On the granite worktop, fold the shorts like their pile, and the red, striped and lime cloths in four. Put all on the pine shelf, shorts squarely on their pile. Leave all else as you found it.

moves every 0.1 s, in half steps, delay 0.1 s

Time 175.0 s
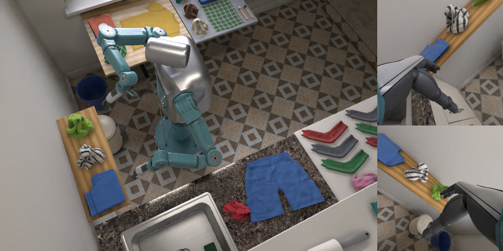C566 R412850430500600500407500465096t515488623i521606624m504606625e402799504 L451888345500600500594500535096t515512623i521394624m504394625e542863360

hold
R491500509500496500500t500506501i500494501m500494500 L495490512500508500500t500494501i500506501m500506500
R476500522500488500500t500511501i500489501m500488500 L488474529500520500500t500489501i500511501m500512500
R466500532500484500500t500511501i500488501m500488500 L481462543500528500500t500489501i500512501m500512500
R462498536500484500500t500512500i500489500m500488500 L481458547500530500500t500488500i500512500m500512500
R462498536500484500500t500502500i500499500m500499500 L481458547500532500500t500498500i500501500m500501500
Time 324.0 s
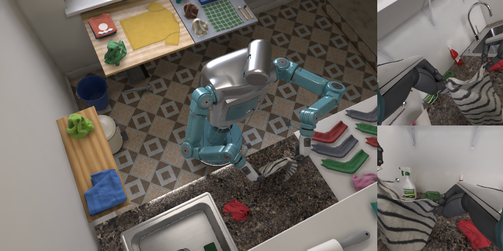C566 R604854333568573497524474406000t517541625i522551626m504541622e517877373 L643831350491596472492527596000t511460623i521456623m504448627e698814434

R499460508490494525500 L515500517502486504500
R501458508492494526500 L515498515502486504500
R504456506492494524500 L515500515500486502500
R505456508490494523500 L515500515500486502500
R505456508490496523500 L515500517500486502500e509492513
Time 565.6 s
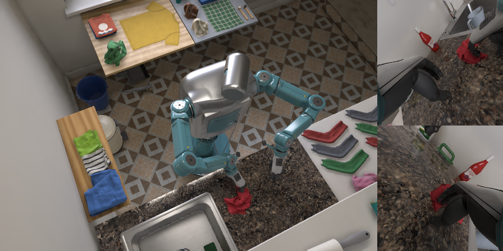C566 R581900333504600496558494419045t515517625i521577626m504576625e507814337 L624876345500600494504506600044t515483625i521424625m504423625e678831424

R500504500
hold
R500504500
R500506500
R500508500
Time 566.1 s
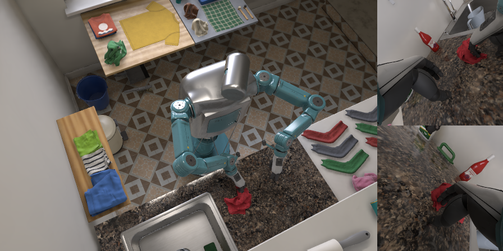C566 R581902333504600496558494418045t515517625i521577626m504576625e507815336 L624876345500600494504506600044t515483625i521424625m504423625e678831424

R500506500
R500506500
Rm500500501
Rt501501500
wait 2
R500506498t501505500i500494500m500495500
R502506496m500494500
R502504494500500502500i500493500m500494500
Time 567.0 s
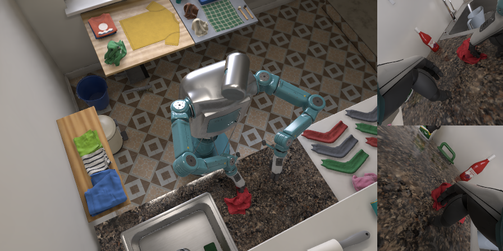C566 R581902333504600496558494419044t515516625i521575626m504575626e507815336 L624876345500600494504506600044t515483625i521424625m504423625e678831424

R504504494502500502500t500505500i500493500m500495500
R504504494t500505500i500493500m500495500
R504504494t500506500i500493500m500495500
R504504494t500506500i500493500m500495500
R505504492t500507500i500493500m500495500
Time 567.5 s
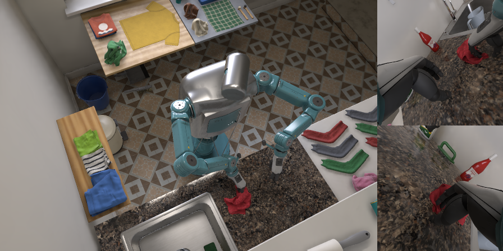C566 R582902331503600497558496418028t515521625i521563626m504565625e508815337 L624876345500600494504506600044t515483625i521424625m504423625e678831424

R505504492t500507500i500493500m500495500
R504504494t500508499i500493499m500495500
R502504494t500508499i500492499m500495500
R502504494t500507499i500493499m500495500
R504504494t500505500i500494499m500495500
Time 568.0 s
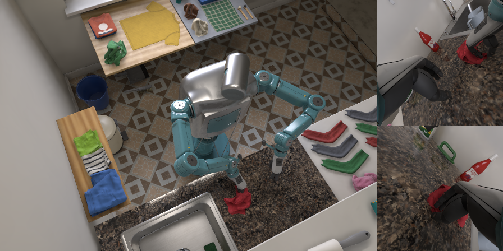C566 R583902330503600497558495418009t515530624i521552626m504557625e508815337 L624876345500600494504506600044t515483625i521424625m504423625e678831424

R504504494t500505500m500495500
R504506494t500505500i500497499m500495500
R504506494t500506499m500495500
R502506496t500508499m500495500
hold
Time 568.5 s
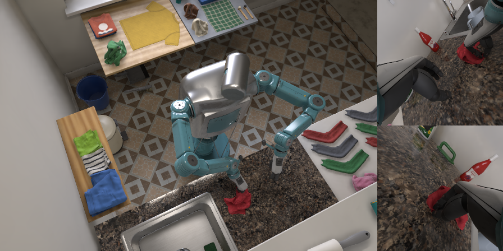C566 R584902329503600496558495419000t515534625i521548625m504550625e509815337 L624876345500600494504506600044t515483625i521424625m504423625e678831424

Rt501507498m500499499
Rt502518494i499490496m501495497
R500506500t503527490i498484493m501492496
Rt503530487i497482491m501491495
hold
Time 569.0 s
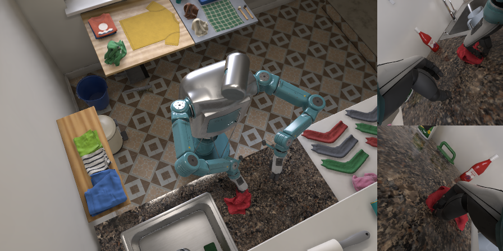C566 R585902328503600496558495419000t514535625i521548625m504548625e509815337 L624876345500600494504506600044t515483625i521424625m504423625e678831424

Ri498482491m501491495
hold
hold
Rt503529488
R500502502
R500492502
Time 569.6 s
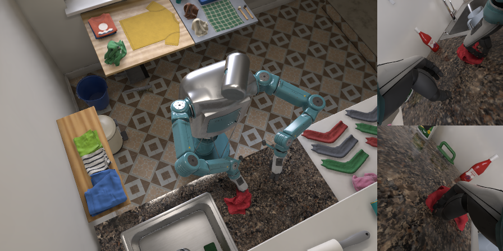C566 R585902328503600496558495418000t515536625i521548625m508548625e509815337 L624876345500600494504506600044t515483625i521424625m504423625e678831424

R498480500
R496474500
R494472502
R490474501
R486476499
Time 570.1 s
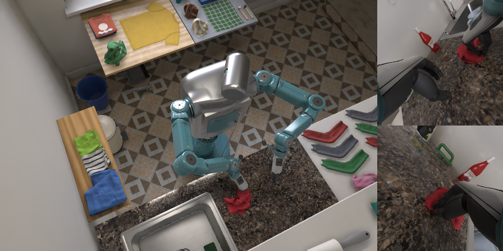C566 R584897328503600496558495419000t515536625i521548625m508548625e506811337 L624876345500600494504506600044t515483625i521424625m504423625e678831424

R484478499
R488480501
R494488500
R498496500
hold
